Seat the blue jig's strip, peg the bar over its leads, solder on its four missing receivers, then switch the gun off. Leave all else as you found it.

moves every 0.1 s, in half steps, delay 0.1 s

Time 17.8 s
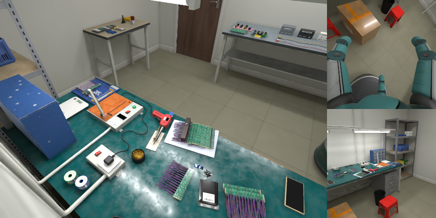C541 R833663440427567513519502598148t500416653i573542653m427542653e930606488

hold
R489492506499504499500
R473480516494512498500
R454464528490518496500
R439452539486524495500
R431440548483526495500
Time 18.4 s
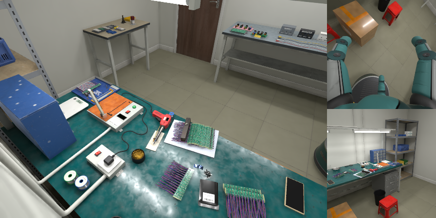C541 R826657444430570516529507595148t500416653i573542653m427542653e929607484

R428434554483524495500
R430428561481520497500
R433424564480518501500
R439424563482516503500
R444424563482512503500
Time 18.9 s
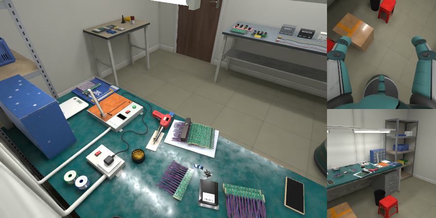C541 R807638460435575516547523585148t500416653i573542653m427542653e919609476

R455432557483506504500
R467444546488504505500
R480464528
hold
R499498501
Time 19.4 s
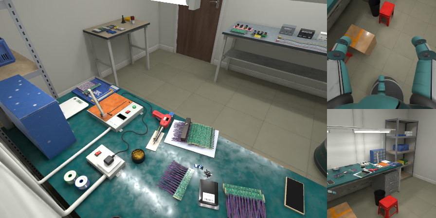C541 R798624471434575510550533580148t500416653i573542653m427542653e907609475

hold
hold
B503500498
B510500494
B520500487
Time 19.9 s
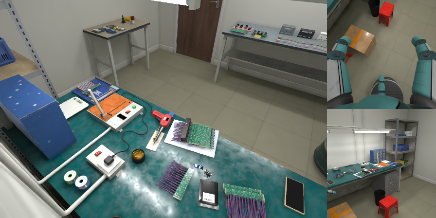C541 R797624472434574511551533580148t500416653i573542653m427542653e906609475

B531499481
B540499475
R492504503 B548499471
B555498467
B560498462
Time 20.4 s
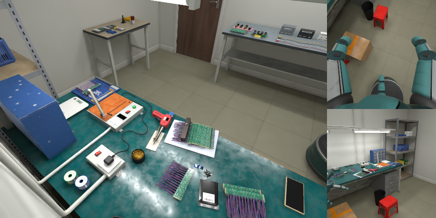C541 R777624488435574517558533575148t500416653i573542653m427542653e889609480

B564498461
B567497459
B568497458
B567497459
B565498462
